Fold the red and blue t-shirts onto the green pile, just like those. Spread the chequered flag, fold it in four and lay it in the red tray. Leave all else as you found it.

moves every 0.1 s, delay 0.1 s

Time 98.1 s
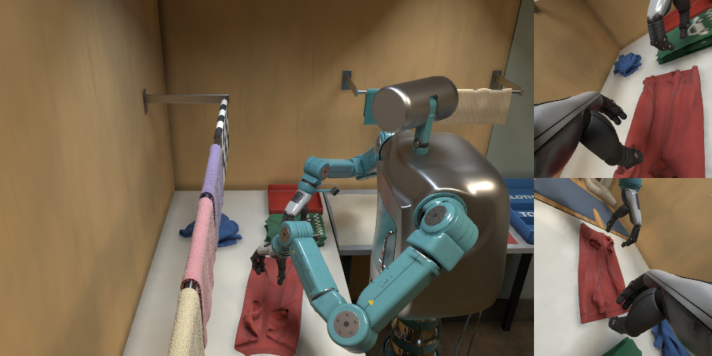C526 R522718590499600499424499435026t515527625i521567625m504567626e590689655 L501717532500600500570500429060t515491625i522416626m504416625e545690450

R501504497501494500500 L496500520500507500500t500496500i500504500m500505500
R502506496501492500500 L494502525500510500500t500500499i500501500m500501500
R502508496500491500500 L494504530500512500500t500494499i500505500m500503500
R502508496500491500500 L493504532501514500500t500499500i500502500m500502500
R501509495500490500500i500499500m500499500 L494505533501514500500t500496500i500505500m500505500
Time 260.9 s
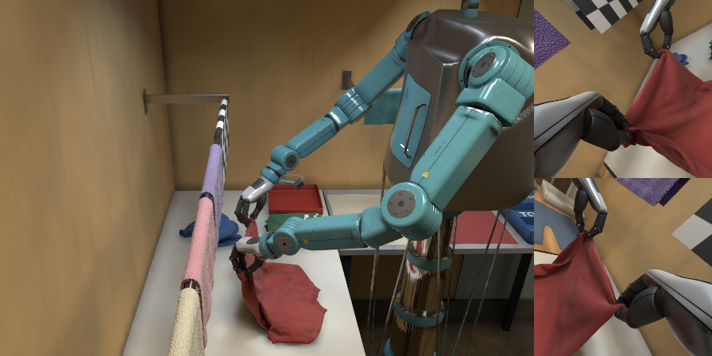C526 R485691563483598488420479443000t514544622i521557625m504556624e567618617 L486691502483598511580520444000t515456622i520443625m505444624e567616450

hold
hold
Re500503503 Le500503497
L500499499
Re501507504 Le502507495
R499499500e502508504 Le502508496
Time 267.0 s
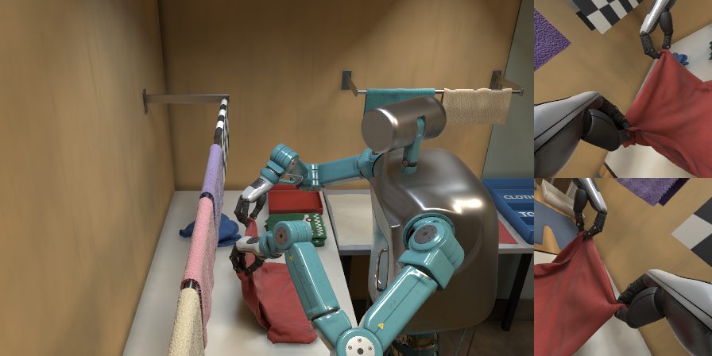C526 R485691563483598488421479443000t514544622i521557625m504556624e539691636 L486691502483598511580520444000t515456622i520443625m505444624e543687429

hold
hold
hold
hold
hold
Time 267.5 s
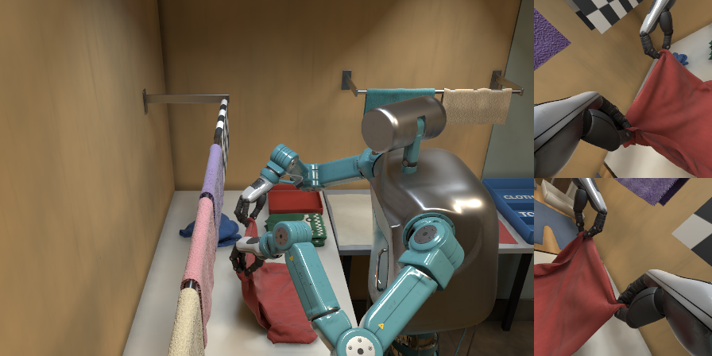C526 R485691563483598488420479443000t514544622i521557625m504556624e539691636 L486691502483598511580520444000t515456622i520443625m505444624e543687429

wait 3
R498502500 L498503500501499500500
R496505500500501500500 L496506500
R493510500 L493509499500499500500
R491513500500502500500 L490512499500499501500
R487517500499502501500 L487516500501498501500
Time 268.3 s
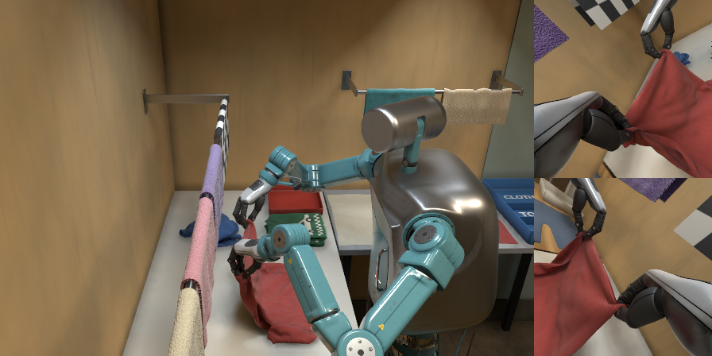C526 R484693563483598488420479444000t514544622i521557625m504556624e540692635 L484693502483598511581521445000t515456622i520443625m505444624e544688429

R485519500499502501500 L485520500
R483521500499502501500 L483522500500498501500
R483522500500502501500 L482522500500497501500
R482522500500503501500 L482522499501497501500
R482522500499503501500 L482522499501497501500
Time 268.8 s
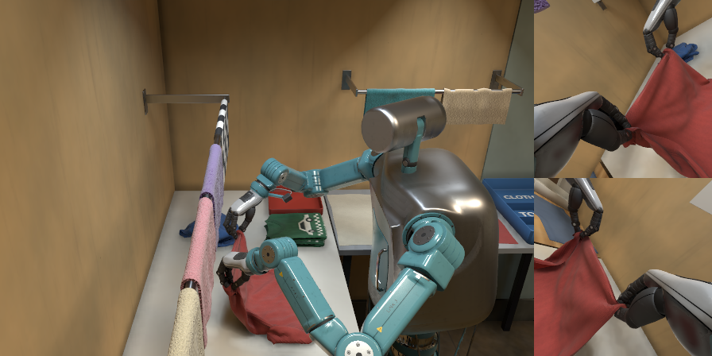C526 R476703563481597488418478447000t514544622i521557625m504556624e542696634 L476703502481598512583522448000t515456622i520443625m505444624e545692431

R482521499499503501500 L482522499501497501500
R482521500 L481521500501497501500
R482522500500502501500 L481522500500497501500
R481522500500503500500 L481522499
R481521499500503499500 L481521500499498500500
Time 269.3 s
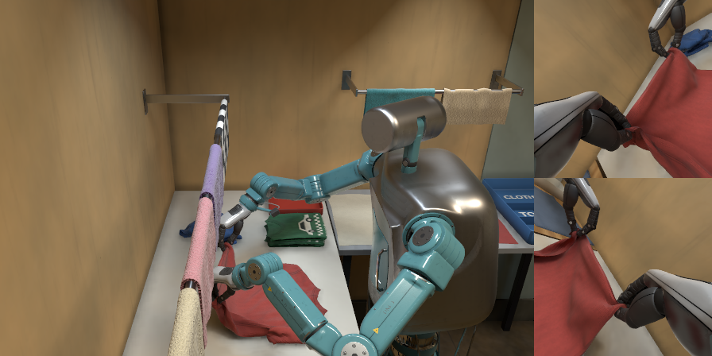C526 R466715563480597488416476451000t514545622i521557625m504556624e542700630 L466715502480597512585524453000t515456622i520443625m505444624e545697435

R481520500501502499500 L481520500500497499500
R481520500501502500500 L481520500500497499500
R480520500501503500500 L481520499499497499500
R480521499500503499500 L480521499
R480521500500502499500 L480521500499498499500
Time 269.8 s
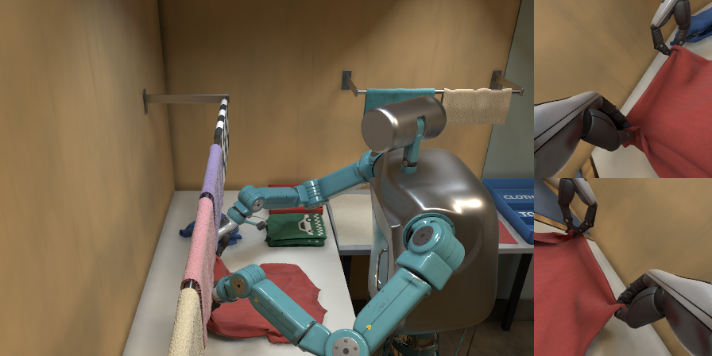C526 R456726562481598490414478455000t514545622i521557625m504556624e540701624 L456726502481598510587522456000t515456622i520443625m505444624e542699442

R481520500501502499500 L481520499499497499500
R482518500501503499500 L482518500499497499500
R484515500501503499500 L484516499499497499500
R487513501501502499500 L487513499
R491509500501501499500 L490509499500498499500
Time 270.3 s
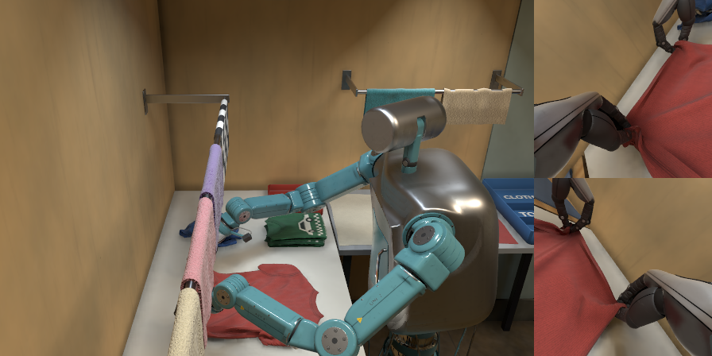C526 R445736562483598492411482459000t514545622i521557625m504556624e535700615 L446737502483598508590518460000t515456622i520443625m505444624e537699451

R494506500 L493506500
R497504500500501500500
L499502500499500500500
hold
hold
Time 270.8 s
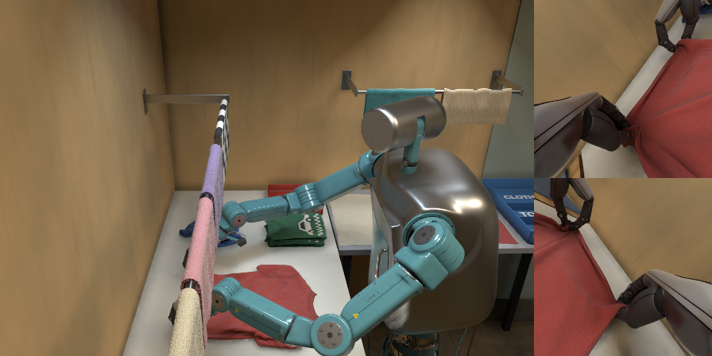C526 R443739562484598493410483460000t514545622i521557625m504556624e534700613 L443739501484598507590518461000t515456622i520443625m505444624e536699453

hold
Rt503513495i499488496m501498499 Lt503486494i500511496m500504499
Rt503510497i500490497m500499500 Lt502488495i500509496m500503499
R499500501t502508497i500491497m500499500 Lt502490496i500508497m500502499
Rt502501499i500495498m500501500 L500500499t501497499i499504499m499500500
R499499501t501491501i499502499m500504501 L500499499t500509502i500496501m499495501
R499499501500499499500t501485502i499507500m500508501 L499499499t500514502i500492501m500492501
R498498502501499498500t500488502i500505500m500505501 L499498498500500499500i500493501m500494501
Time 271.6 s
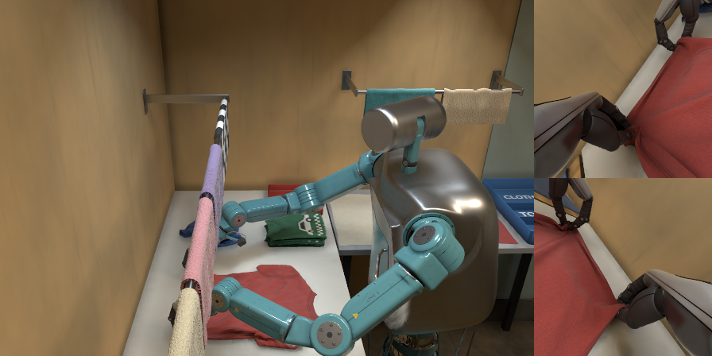C526 R443739563484598493410482460001t515542623i521558625m504558624e534700613 L443739501484598507590517461001t515458623i521443625m504442625e536698453

R498496502501500498500t500489501i500508501m500507501 L498496498499500498500t500512501i500491500m500492500
R498495502501500498500t500496500i500503500m500503500 L498494497499500497500t500504500i500498500m500498500
R499495502501500498500t500493500i500507500m500507500 L499494498t500506500i500494500m500494500
R499494502501500498500 L500495498499500498500i500496500
R500493501501500498500t500496500 L500494499499500498500
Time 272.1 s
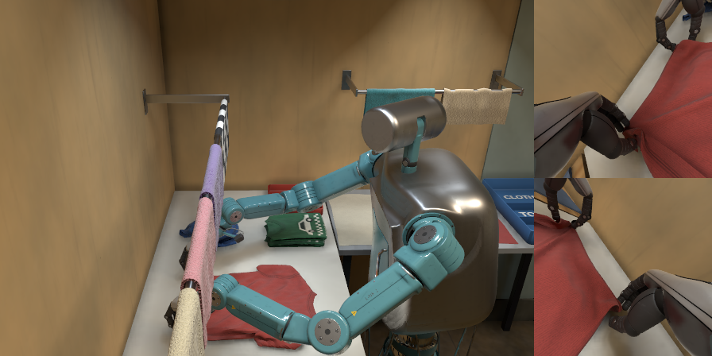C526 R442737564488599495410487459028t515526625i521568625m504568625e532697612 L443737500487599506591514461027t515474624i521432626m504432625e534696453

R500493501501500498500i500501500 L500493499499500498500
R500494502501500498500 L499493499499500498500
R499493501501500498500 L500493498499500498500
R500493501501500498500 L500493499499500498500
R500492500501500498500 L500492499499500498500
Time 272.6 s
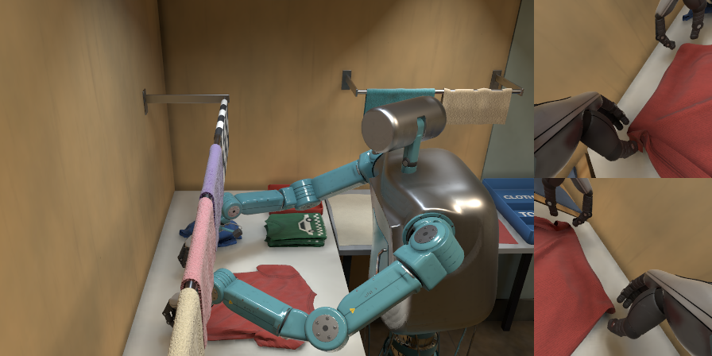C526 R442734565491600496409490459032t515523625i521570625m504571625e531695612 L443733499491599504591510460032t515476624i521429626m504429625e533694453

R500492501501500498500 L500492500
R504489502501501498500 L504490499500500498500i500501500
R510485504501502498500 L510486496499499497500
R514483506501502498500t500501500m500499500 L515482495499497497500m500501500
R516482506501502497500 L516481494499497498500
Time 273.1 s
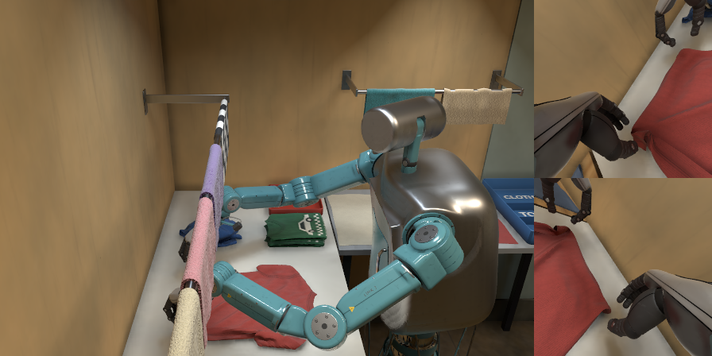C526 R444728566495600498409494460032t515523625i521570625m504571625e530693613 L445728498495600503592506461032t515477624i521430626m504429625e532692452

R516482506501503497500i500499500 L516482494499497498500t500499500
R516482506501503497500 L516482494499498497500
R515484505501502497500 L515484495499498497500
R512486505500502498500 L512486496499498497500
R508490503 L508491498e499495493
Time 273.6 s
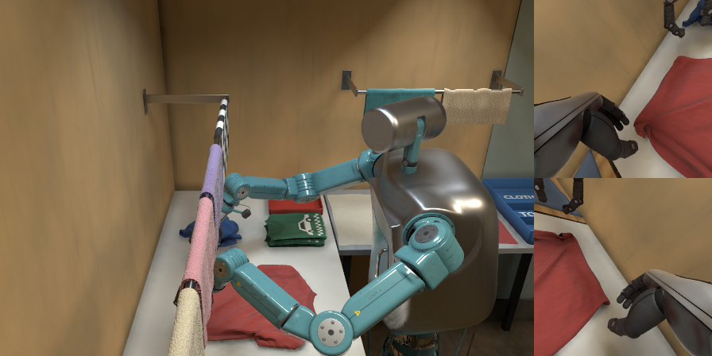C526 R453719569499600500407499464031t515524625i521569625m504570625e531692619 L453719495498600501594502465030t515476624i521430626m504430625e534691446

R504496502500501499500
hold
L500499500
hold
L501500500
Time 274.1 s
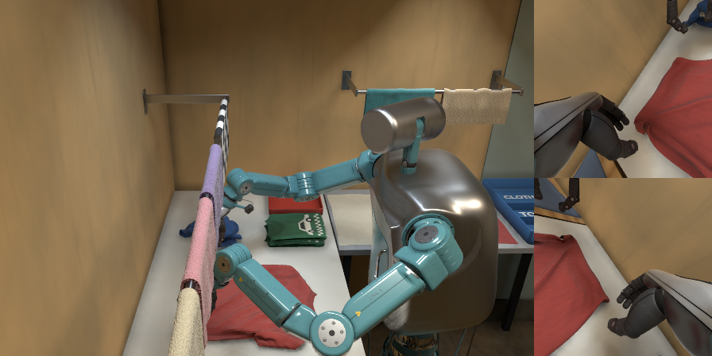C526 R455716570500600500406500465031t515524625i521569625m504570625e531692621 L455716494500600500594500466030t515476624i521430626m504430625e533689444

R503501501500499500500 L503501499
R507502502500497500500 L507502498500502500500
R513503504501496500500e507502513 L513503496500504500500
R518504505500494500500 L518504495500506500500
R524505507500493500500 L524504493500507500500
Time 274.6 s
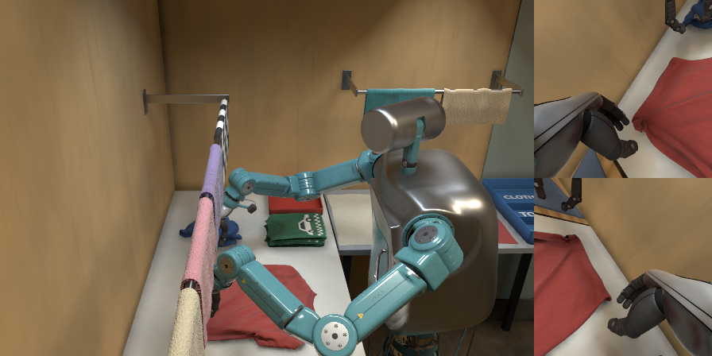C526 R458717571500600500407500462031t515524625i521569625m504570625e533693623 L458717494500600500593500464030t515476624i521430626m504430625e535690442

R528506509500491499500 L529506492500508500500
R531507510500490499500 L532506491500509500500
R533507510500490499500 L532506491500510499500
R533506510500490500500 L532506491500510499500
R532506510500490500500 L533507491500510499500
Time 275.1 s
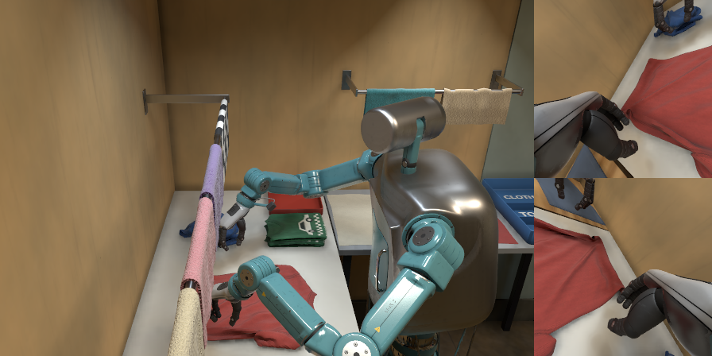C526 R473720575500600500415500448031t515524625i521569625m504570625e542696635 L473720489499600500587501450030t515476624i521430626m504430625e545693430

R532507510500489499500 L533507491500511499500
R533507510500488499500 L533506491500512499500
R533506510500488499500 L533506491500512500500
R532506510500488500500 L533506492500512500500
R532506509500488500500 L532506492500512499500
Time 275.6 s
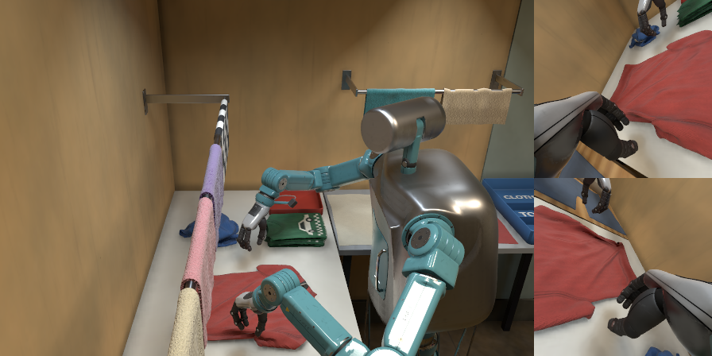C526 R490723580500600500427500432031t515524625i521569625m504570625e554697646 L491723485499600500575500434030t515476624i521430626m504430625e558692419

R530506508500489499500 L530506492500511499500
R526504507500491499500 L526505493500510499500
R521504506500492499500 L522504494500508499500
R515503505500494499500 L515503496500506500500
R510502503500496500500 L510502497500504500500
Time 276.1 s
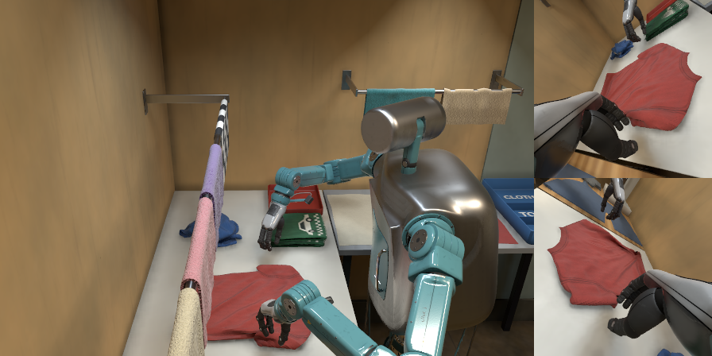C526 R504726584500600500441500420031t515524625i521569625m504570625e565693655 L505726481500600500561500421030t515476624i521430626m504430625e569686411

R505501502 L505501499
R502501501
L500500500
hold
hold
R500497500 L500497500
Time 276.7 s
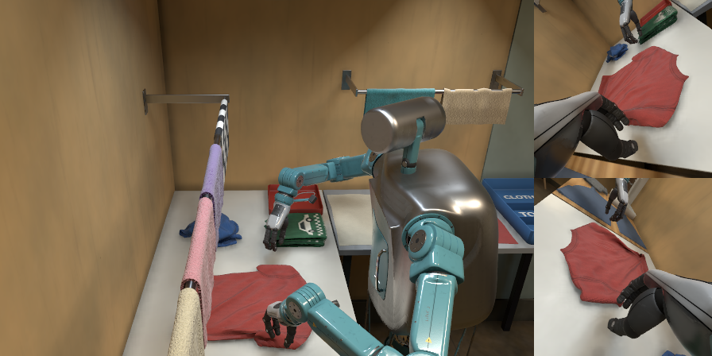C526 R507727585500600500443500418031t515524625i521569625m504570625e567692657 L508726480500600500558500419030t515476624i521430626m504430625e571685409

R500490500e500490500 L500490500e502492501
R500481500e502481499 L500481500e503485502
R501474500e502476498 L501475500e503481503
R501474500e502478497 L501475500500500500500e503481503
R499476500e502478497 L499475500e503481503
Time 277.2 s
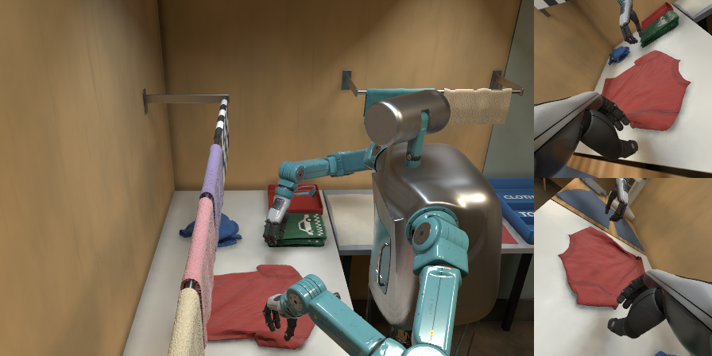C526 R508718585499600500443500418031t515524625i521569625m504570625e568684656 L508718480500600500558500419030t515476624i521430626m504430625e572677410

R499477500e502478497 L499477500e502482504
R500482500e503480497 L500482500e503483504
R500490500e504485497 L500490500e503488504
hold
L500501500
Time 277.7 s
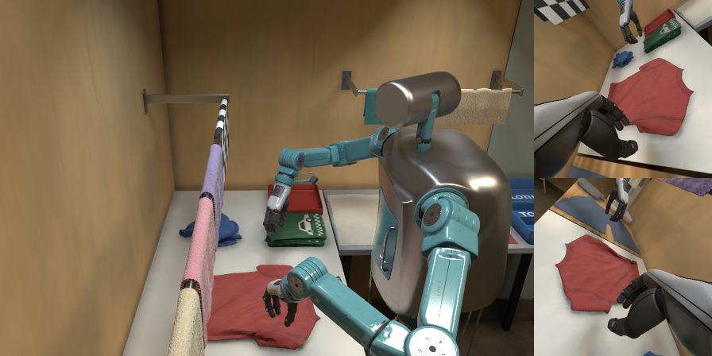C526 R507709585500600500443500417031t515524625i521569625m504570625e569675655 L508709480500600500558500419030t515476624i521430626m504430625e573671412

hold
L500499500500500500500
hold
R500500500
R500503498500498500500 L500503502500502500500
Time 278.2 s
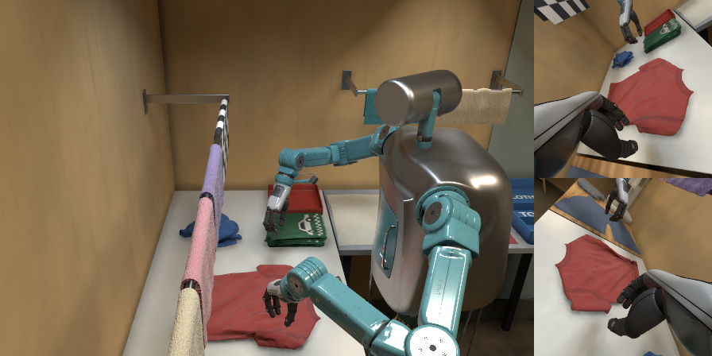C526 R507709585500600500443500418031t515524625i521569625m504570625e569675655 L508709480500600500558500419030t515476624i521430626m504430625e573671412

R501507496500496499500 L500507503500504500500
R501512493500493499500 L501512506500507500500
R501516491500490500500t500499500i500501500m500501500 L501516508500510500500t500501500
R502520489500488500500 L501520510500512500500
R502522488500486500500 L502522510500514500500i500499500m500499500
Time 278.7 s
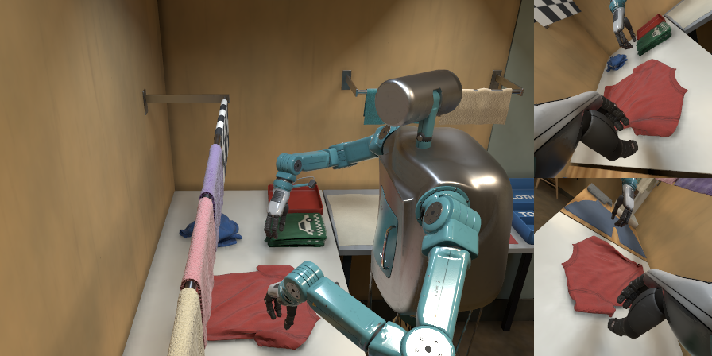C526 R508714582500600500452501412031t515524625i521570625m504570625e568677653 L508713482500600500550500413030t515476624i521430626m504430625e572673414

R502523487500486500500 L502523510500514500500
R502523487500486500500 L502523511500514500500t500501500
R502523487499486500500 L501523511500514500500
R502522487499486500500t500499500i500501500m500501500 L502522511500514500500i500499500m500499500
R502521488500487500500 L502521510500513500500
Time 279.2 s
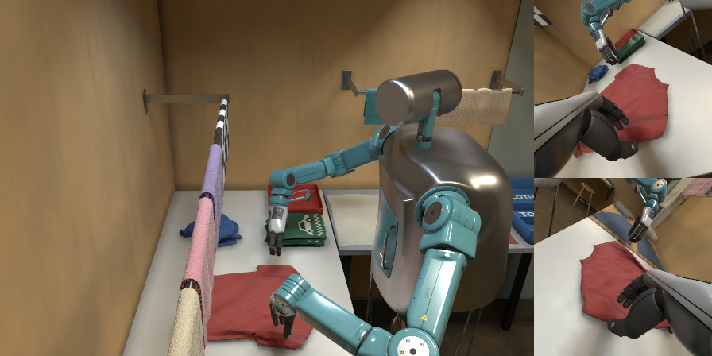C526 R509726576500600500475500403032t515523625i521570625m504571625e565683647 L509726488500600500527500404033t515477624i521429626m504429625e569679420

R502518490500489500500 L501518509500511500500
R502514492500492500500 L501514506500509500500
R501509495500494500500 L501509504500506500500
L501504503
R500501499 L500502501
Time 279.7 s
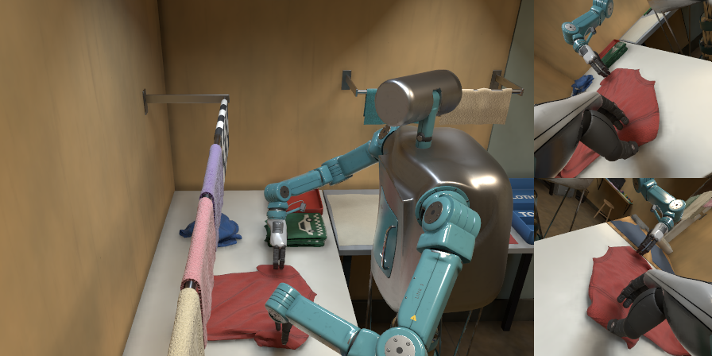C526 R509734571501600500494500400034t515522625i521571625m504571625e561686641 L510734492500600500508500400034t515477624i521429626m504429625e565684425

L500500500500500500500
L500500500
hold
R500502501 L500502500
R501505502 L500504499
R501507503500500501500 L501507498
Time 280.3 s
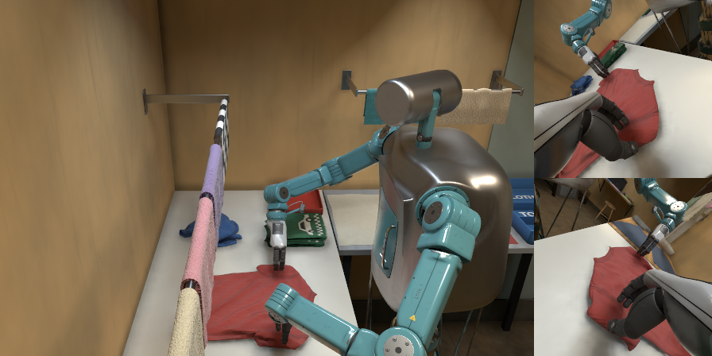C526 R509735571501600500494500400034t515522625i521571625m504571625e561686641 L510735492500600500508500400034t515477624i521429626m504429625e565684425

R501508504 L501508498
R500509504 L501509499
R500508503 L500508499
R500506502 L500506499
hold
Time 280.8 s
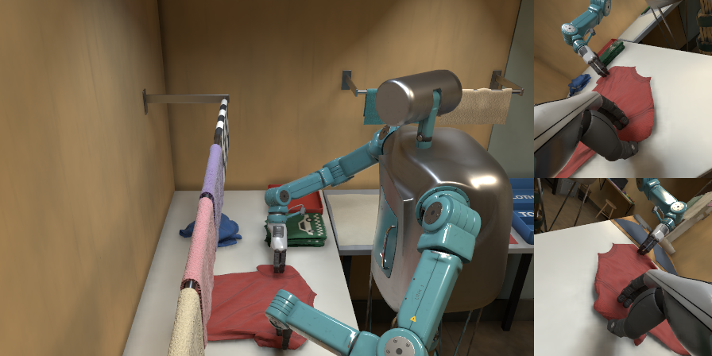C526 R510739572500600500494500400034t515522625i521571625m504571625e563687641 L510739491500600500508500400034t515477624i521429626m504429625e566685426

hold
hold
R500501500 L500501500
R501502500 L500503500
R501504499 L500505500
R500505499 L500506500
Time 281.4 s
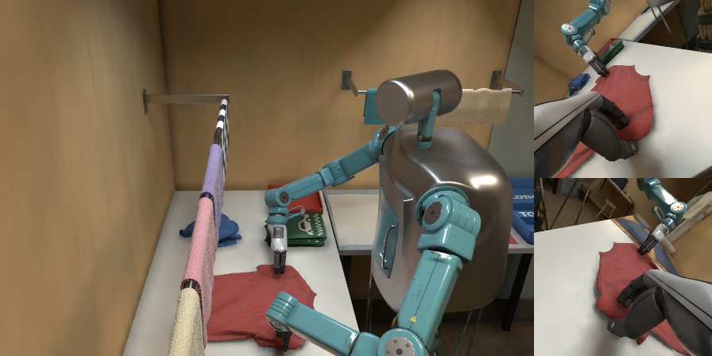C526 R510740573500600500494500400034t515522625i521571625m504571625e563688641 L510740491500600500508500400034t515477624i521429626m504429625e567685426

R500506499 L500506500
R500506500 L500505501
L500505500499501500500
R500500501 L500500499499500500500
Li500499500
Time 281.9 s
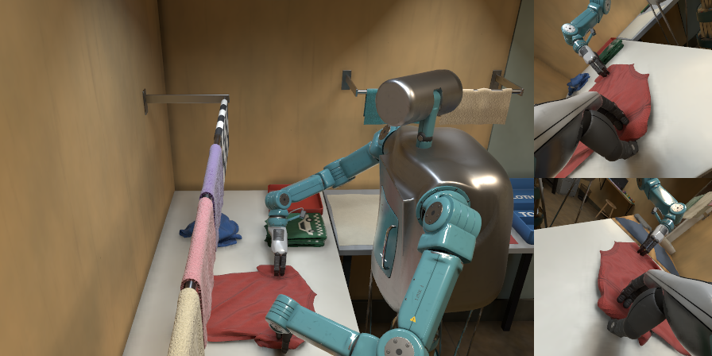C526 R510742572499600499494499400033t515522625i521570625m504570625e564688641 L510742492500600501508501400032t515477624i521430625m504430625e567686427

R500500500 L500500499500500500500
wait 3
R500501500 L500501500
R500502500m500501501 L500502500
R500503500i500501501
L500502501m500499501
R500503500t500503500i500499500m500499500 L500503501t501498500m500499500
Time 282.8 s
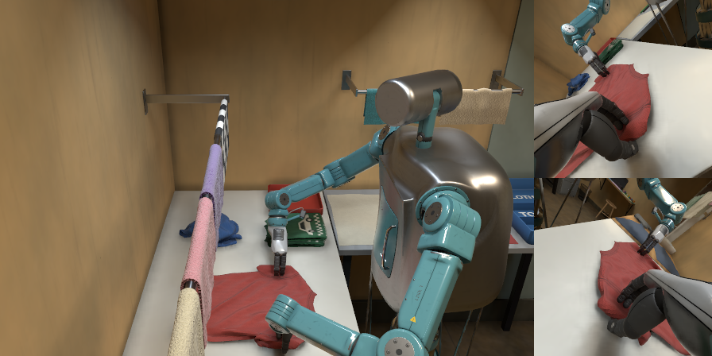C526 R510741572499600500494500400033t515522625i521571625m504571625e564688641 L510741491500600500508500400033t515477624i521429625m504429625e567686427

Rt501508499i500496499m500498500 Lt501493499i500504500m500501500
Rt500502500i500497500m500499500 Lt500498500i500501500m500502500
R500504501t500505499i500495499m500498500 Lt500497499i500502499m500501500
Rt500505499i500495499m500498500 Lt500492498i500506499m500503500
Rt500503499 L500503499t501489497i500507498m500503499
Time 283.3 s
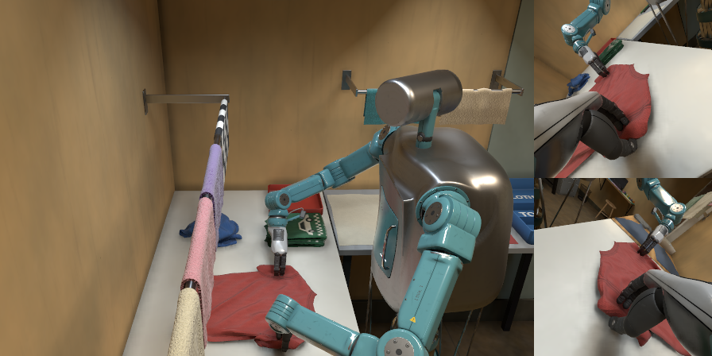C526 R510741572499600499494499400026t515527624i521568625m504569625e564688640 L510742492500600501508501400027t515473624i521431625m504431625e567686427

Rt500506498i500494499m500497499 Lt501485496i500510498m500505499
R501503501t501511497i500491498m500496499 Lt502484495i499511497m500506498
Rt501511497m500496499 L500503500499500500500m500505499
R500503501 Lt500496499i500505499m500503500
Rt500501500i500498500m500499501 Lt500500501i500502500m500500501
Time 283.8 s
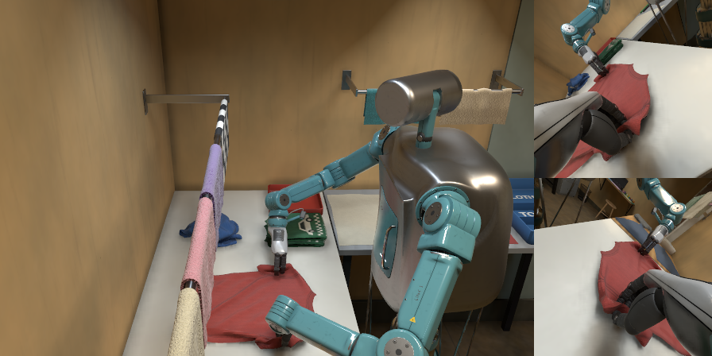C526 R510742572499600499494499400007t516539621i521559623m504563623e564688640 L510742492500600500508500400002t517457620i520441623m504438622e567686427

R500503501t499497502i500500501 L500502499t499503502i500500501m500499502
Rt499495502i500501501m500501501 L500503499t499504502i500499501
Rt499495502m500501501 Lt499505502
Rt500498501m500500501 Li500498501
R500504501t500499501 Lt500505501i500497501
Rt501505499i500497500m500498501 Lt500504502i500497502m500498502
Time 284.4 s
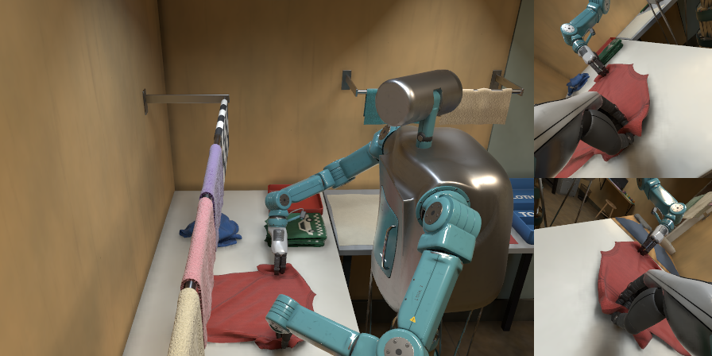C526 R510742572499600499494499400010t515535623i521558624m504562624e564688640 L510742492499600500508500400007t515463623i521441624m504439624e567686427

Rt501513496i499492498m500496500 Lt500496500i500499501m500499501
R500503501t502516494i499490497m500494499 Lt501486496i500505499m500502500
Rt501512496 L500504500t502481493i500509497m500505499
Rt502515494i500490496m500496499 L500503500t502483493i500510496m500506498
R500504501t502516494i500489496m500496499 Lt502485493
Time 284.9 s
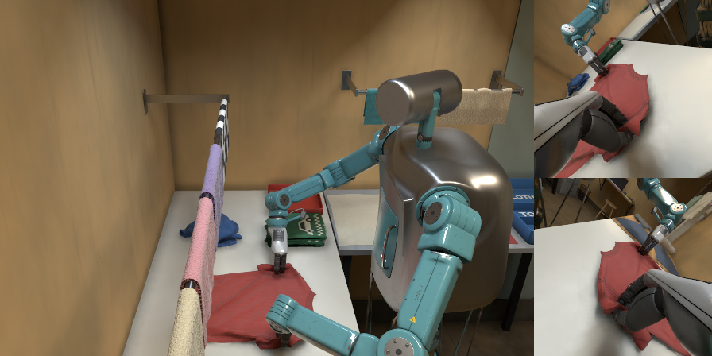C526 R510742572499600499494499400001t516540622i521555624m504557623e564688640 L510742492499600500508501400001t516458622i521442624m504441624e567686427

Rt502516493i499488496 Lt502484493i499510496m500504499
R500503501m500496499
Rt502517493
Rt502518493i499487495m501496499 L500503500t502484493i500511496
R500504500m501496499
R500503500
Rt502519492i500486495m500495498
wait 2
R501502501t502520492 L501502500
R501500501 L501499500
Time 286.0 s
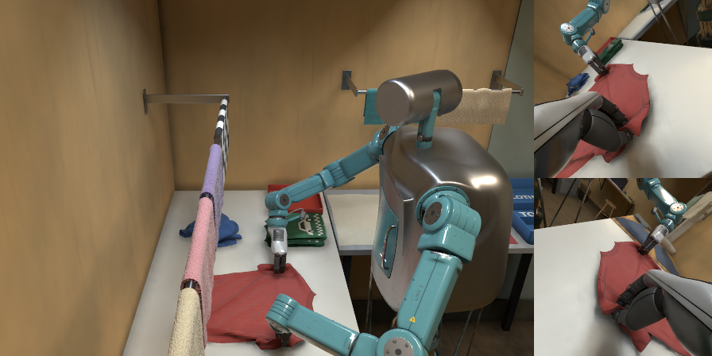C526 R510742571499600500494500400000t516539623i521554625m504554624e563688640 L510742492499600500508500400000t516458622i521443624m504444623e567686427

R502497501i499486494m500495498 L502496499
R502493501 L503492499m500503499
R503491501t502521491 L505491499
R505491500 L506491500i499512496
R507493500 L507493499t502484493m501503499
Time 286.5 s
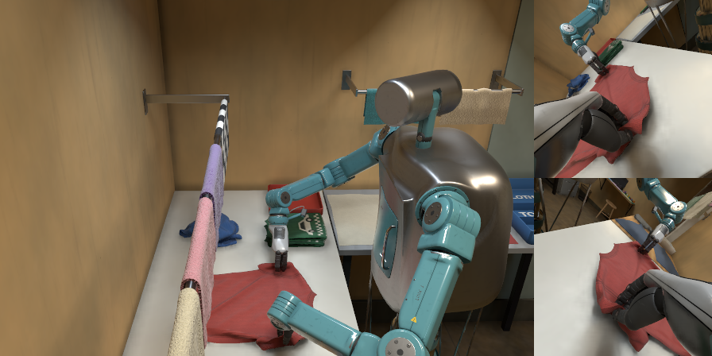C526 R511739572500600500494500400000t516540623i522554625m504554624e564687642 L512739492500600500508500400000t516457622i521442624m504444623e568685425

R509494501 L509493499
R511495501 L511494500t502483493m501504499
R512495501 L512495500
R514496501 L514496499i499512495m500504498
R515497501 L515497500t502482492i499513495
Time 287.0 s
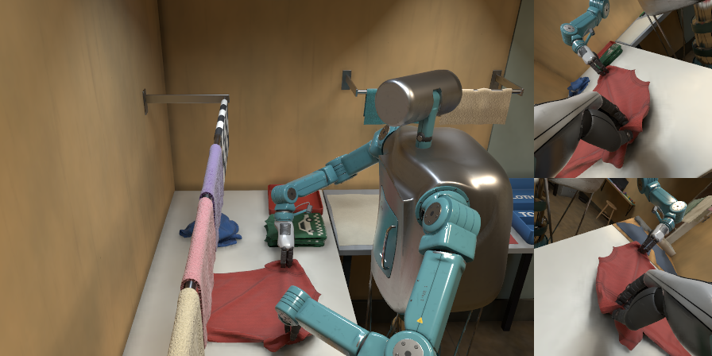C526 R516736572499600500494500400000t516540623i522554625m504554624e566686645 L517736491499600500508500400000t516457622i521442624m505444624e570683422

R515498500 L514498500
R513499500 L513499500m500504498
R510500501 L510500499
R507500501 L507500500
hold
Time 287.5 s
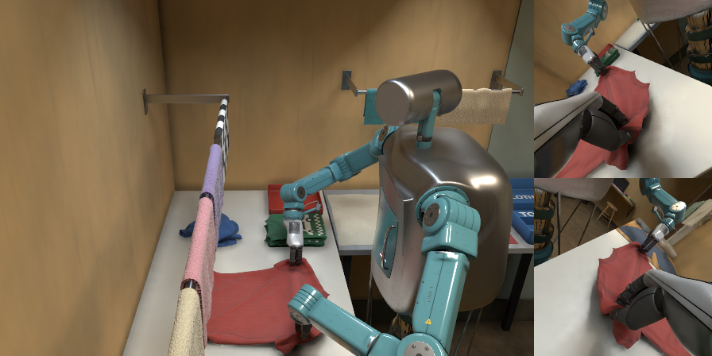C526 R523735572499600500494500400000t516540623i522554625m504554624e570685648 L523735491500600500508500400000t516457622i521442624m504444624e574682419

R501500500 L501500500
hold
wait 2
L500499501
L500497503499500500500
R500501500 L500494505
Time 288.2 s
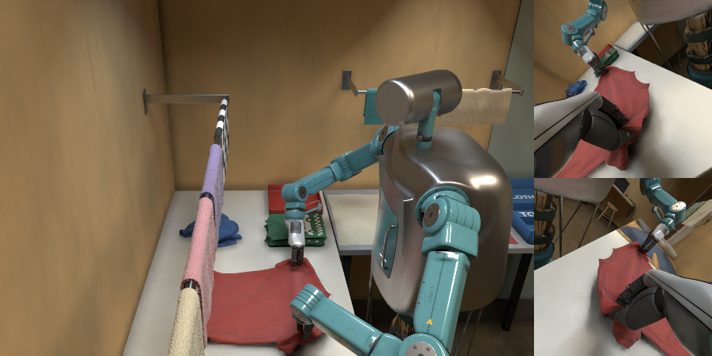C526 R524735572500600500494500400000t516540623i522554625m504554624e571685648 L524734492500600499508499400000t516457622i521442624m504444624e574682419

R500501500499500500500 L500492507498501499500
R501501499498500500500 L500491510
R501501500 L500489512498501500500
R500502500498500500500 L501489514497501500500
R500502500498500500500 L501490515497501500500
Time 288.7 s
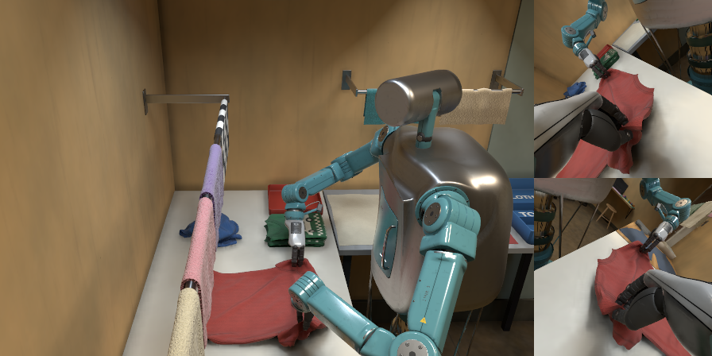C526 R524735572500600498494498400000t516540623i522554625m504554624e572686648 L524730496500600496506496400000t516457622i521442624m504444624e571682421

R500502499498500500500 L501491516497501499500
R500501499498500500500 L501492516496501499500
R500501499497500500500 L501492518496501500500
L501493518496501500500
R500501500498500500500 L501495518496501500500
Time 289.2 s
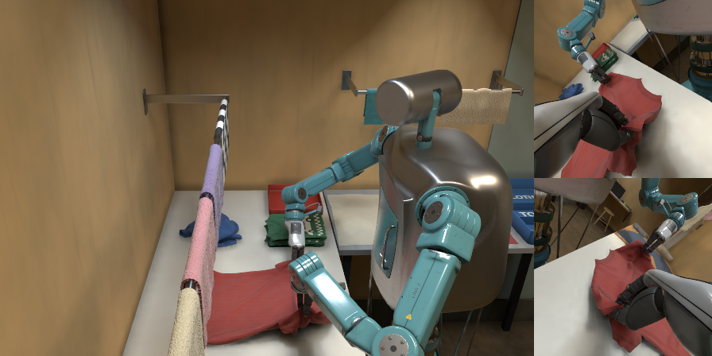C526 R524736572500600494494494400000t516540623i522554625m504554624e573686649 L525725505500599490505490401000t516457623i521442624m504444624e564684427

R500501500498500500500 L501498517496501500500
R500502500498500500500 L501502517496500500500
R500501500498500500500 L500505516496500500500
R500501499498500500500 L500509516495501500500
R500501500498500500500 L500512515495501499500
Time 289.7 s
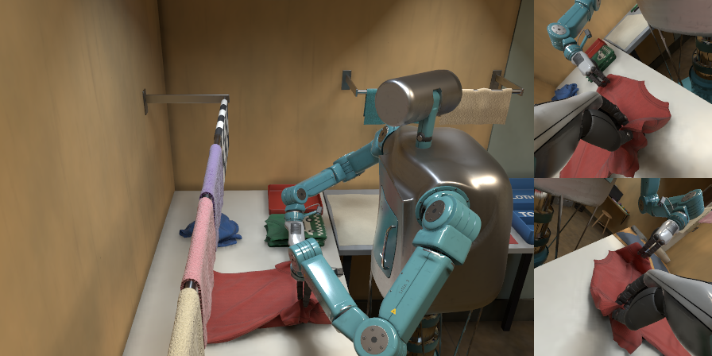C526 R524737572500600490494490401000t516540623i522554625m504554624e574686649 L525726513501598482504482402000t516457623i521443624m504444624e557687436

R500501500498500500500 L500514514495501500500
L500514513495501500500
R500501500499500500500 L500514512496501500500
L500513511496501500500
R500500499499501500500 L500512509496501500500
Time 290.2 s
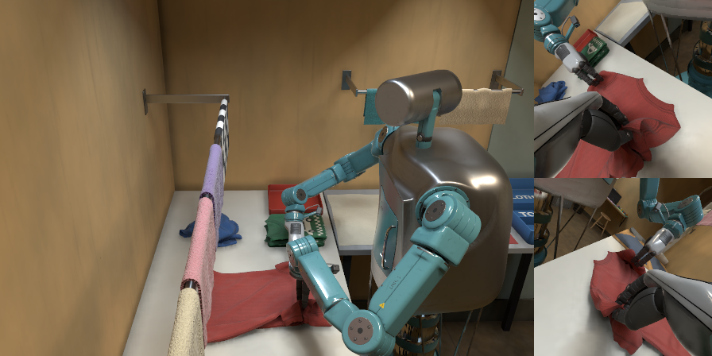C526 R524737571500599488494488401000t516540623i522554625m504554624e574686649 L525733520501596473502473404000t516457623i521443624m504444624e553690445

R500500499 L500510506497501500500
R500500500499500500500 L501508504498501500500
R500500500 L500505503
L500502502
hold
